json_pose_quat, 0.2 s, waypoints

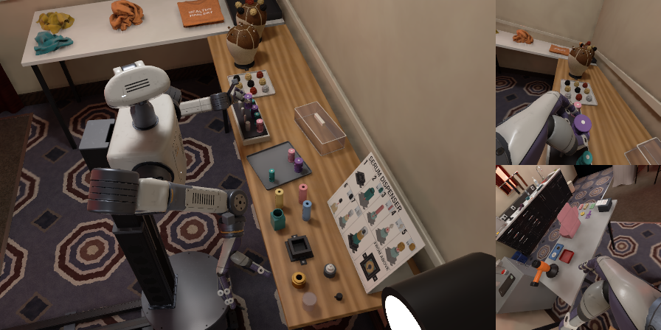R 344 -495 433, 61 -60 -51, -79 -46 -41, 96, tips 15 -12 123, 21 106 124, 4 106 125, -13 107 122, -28 104 102. L 360 582 186, 73 27 -63, 35 -94 0, 19, tips 15 -23 124, 15 -69 125, 6 -45 63, -10 -42 56, -22 -42 51. Base. Camera 375 -999 1439, -1 68 -74, 100 -3 -5
{"right": {"position": [0.344, -0.495, 0.433], "rotation": [0.071, 0.699, -0.515, 0.491], "gripper": 0.096, "thumb": [0.015, -0.012, 0.123], "index": [0.021, 0.106, 0.124], "middle": [0.004, 0.106, 0.125], "ring": [-0.013, 0.107, 0.122], "little": [-0.028, 0.104, 0.102]}, "left": {"position": [0.360, 0.582, 0.186], "rotation": [0.076, -0.887, -0.160, -0.426], "gripper": 0.019, "thumb": [0.015, -0.023, 0.124], "index": [0.015, -0.069, 0.125], "middle": [0.006, -0.045, 0.063], "ring": [-0.010, -0.042, 0.056], "little": [-0.022, -0.042, 0.051]}, "base": [0.000, 0.000, 0.000]}

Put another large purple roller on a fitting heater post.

{"left": {"position": [0.338, 0.634, 0.181], "rotation": [0.095, -0.881, -0.198, -0.418], "gripper": 0.004, "thumb": [0.016, -0.037, 0.121], "index": [0.017, -0.056, 0.122], "middle": [0.006, -0.044, 0.063], "ring": [-0.011, -0.042, 0.056], "little": [-0.021, -0.042, 0.051]}, "base": [0.000, 0.000, -0.001]}
